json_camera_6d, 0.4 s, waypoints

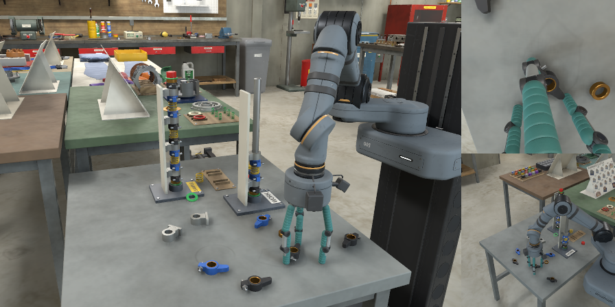R 165 227 894, -1 94 35, -88 -17 44, 77. Base. Camera 529, 1 -94 -34
{"arm": {"position": [0.165, 0.227, 0.894], "rotation": [-0.471, 0.301, -0.829, -0.882, -0.169, 0.440], "gripper": 0.077}, "base": [0.000, 0.000, 0.000]}

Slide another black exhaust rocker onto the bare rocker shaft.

{"arm": {"position": [0.163, 0.180, 0.888], "rotation": [-0.440, 0.307, -0.844, -0.898, -0.158, 0.411], "gripper": 0.072}, "base": [0.000, 0.000, 0.000]}
